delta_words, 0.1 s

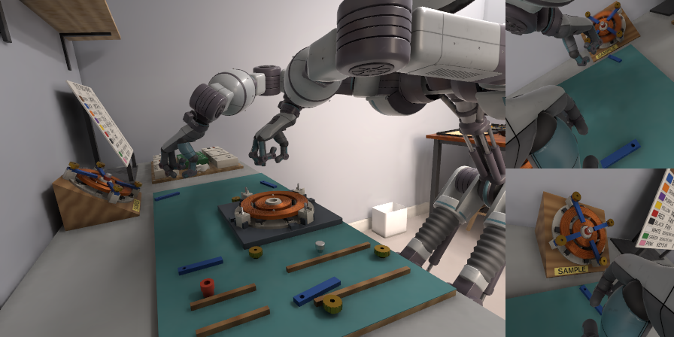R -247 225 847, -2 100 -6, -91 0 42, 11, tips 24 36 133, 26 80 135, 9 54 93. L 41 222 902, 0 100 0, 86 0 51, 21, tips 24 -29 133, 25 -87 135, 9 -54 93. Base. Camera 313, -2 25 97, 100 9 0

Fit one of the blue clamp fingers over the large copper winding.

R left 27 away 36 tipaway 2 cw 17 tipright 1 open 1t500499500i500500500m499500500 L right 0 close 1t499500500i500500500m500500500 B500500500
